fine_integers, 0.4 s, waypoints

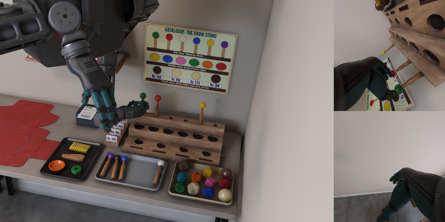R 422 -201 668, 0 0 -100, 100 0 0, 96, tips 15 -12 123, 21 106 124, 4 106 125, -13 107 122. L -121 385 212, -58 81 4, -81 -58 0, 39, tips 15 -19 124, 24 -73 126, 6 -74 126, -10 -40 66. Base. Camera 1091 -641 1170, -60 60 -53, 68 73 7
42180,-20053,66769,-22207,-22210,4,9600,1494,-1203,12306,2112,10565,12424,394,10633,12532,-1255,10669,12162,-12125,38533,21180,-16151,8295,16797,3903,1497,-1943,12450,2376,-7339,12562,635,-7355,12574,-987,-4027,6598,0,0,0

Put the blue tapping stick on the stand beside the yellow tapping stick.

42180,-20054,66768,-22204,-22211,12,9600,1492,-1200,12307,2112,10562,12425,393,10631,12533,-1256,10666,12164,-12004,38443,21113,-16245,8330,16721,3338,1497,-2343,12450,2376,-6939,12562,635,-6955,12574,-987,-4027,6687,-19,-9,-1
